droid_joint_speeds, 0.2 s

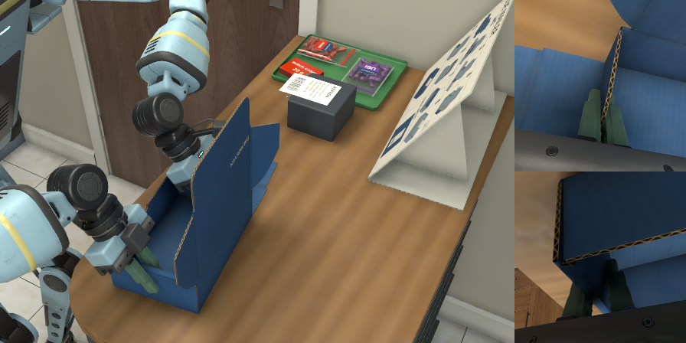R joints 97 40 -88 115 -134 81 -99, 527 -148 46, 52 1 -86, 3 100 3, 17. L joints 114 24 -113 107 -133 68 -83, 553 83 26, 59 -1 -81, -1 -100 0, 2. Torso joints 450. Base. Camera 933 -725 923, -27 68 -68, 93 36 0

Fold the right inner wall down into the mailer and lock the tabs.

[-0.02, -0.01, -0.01, -0.03, -0.02, -0.02, 0.00, 0.93, -0.01, 0.00, 0.00, -0.01, 0.00, -0.01, 0.00, 1.00, 0.002, 0.000, 0.000, 0.00]
